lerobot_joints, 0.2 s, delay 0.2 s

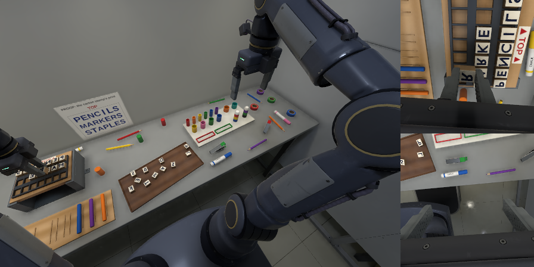R joints 27 -4 23 73 -19 107 -11, 336 -364 377, 0 0 -100, 0 -100 0, 110. L joints -10 35 -36 70 1 74 67, 534 366 148, -1 0 -100, 100 -6 -1, 23. Torso joints 437. Base. Camera 41 -36 648, 58 -30 -76, -46 -89 0
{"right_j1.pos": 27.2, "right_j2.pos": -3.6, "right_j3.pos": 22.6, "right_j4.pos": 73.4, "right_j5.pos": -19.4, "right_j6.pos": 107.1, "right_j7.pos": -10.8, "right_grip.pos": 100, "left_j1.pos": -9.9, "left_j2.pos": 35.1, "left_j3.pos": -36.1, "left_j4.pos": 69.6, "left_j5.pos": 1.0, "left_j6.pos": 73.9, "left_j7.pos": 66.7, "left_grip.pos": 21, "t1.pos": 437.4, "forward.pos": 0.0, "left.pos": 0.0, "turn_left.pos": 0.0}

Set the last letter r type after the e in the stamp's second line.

{"right_j1.pos": 27.3, "right_j2.pos": -3.6, "right_j3.pos": 22.5, "right_j4.pos": 73.5, "right_j5.pos": -19.4, "right_j6.pos": 107.2, "right_j7.pos": -10.8, "right_grip.pos": 100, "left_j1.pos": 2.2, "left_j2.pos": 41.8, "left_j3.pos": -35.2, "left_j4.pos": 54.6, "left_j5.pos": 5.1, "left_j6.pos": 79.1, "left_j7.pos": 61.7, "left_grip.pos": 0, "t1.pos": 437.4, "forward.pos": -0.1, "left.pos": 0.1, "turn_left.pos": 0.0}
